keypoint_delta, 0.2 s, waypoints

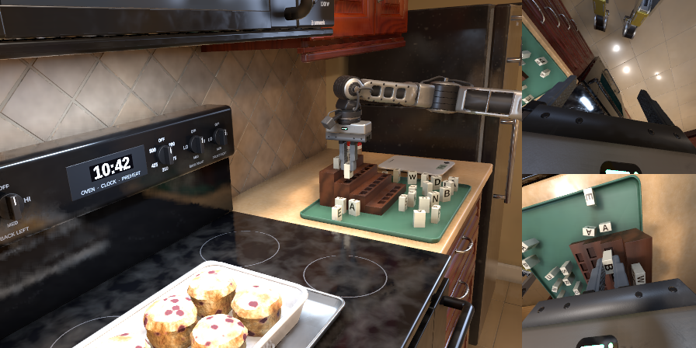R 218 346 1166, 0 100 0, -83 0 56, 15. L 547 194 785, 0 100 0, 25 0 -97, 110. Camera 470, -2 29 96, 100 6 0

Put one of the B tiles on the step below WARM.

R499504500486500510511500493 L500500500500500499500500499
